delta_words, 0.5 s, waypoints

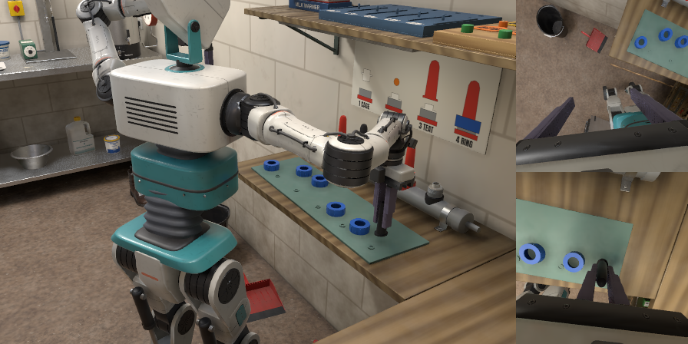R 314 642 1091, 0 100 0, 50 0 -86, 21. L -218 393 1567, 0 100 0, 85 0 -53, 128. Base. Camera 718, 0 42 91, 100 1 0

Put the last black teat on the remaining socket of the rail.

R right 131 up 71 away 103 close 3 L right 0 B500500500
